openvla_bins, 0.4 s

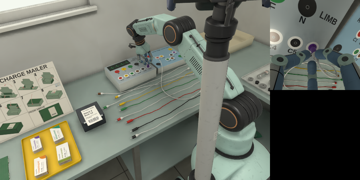R 81 -186 1228, 32 62 71, 83 -55 10, 14, tips 0 -19 147, 14 1 144, -13 1 144. Base. Camera 785, -6 -75 -65

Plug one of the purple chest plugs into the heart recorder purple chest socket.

128 126 127 118 114 145 34 128 128 128 129 133 130 127 132 130 128 128 128
